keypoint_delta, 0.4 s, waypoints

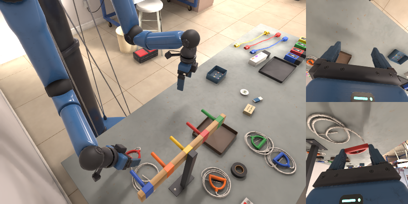R -101 763 384, 43 80 42, -79 10 61, 69. L 144 662 723, 0 100 0, 46 0 89, 94. Base. Camera 1644, -1 75 67, 100 1 0

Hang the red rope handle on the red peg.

R517425570499499485497537421 L501501499 B500500500
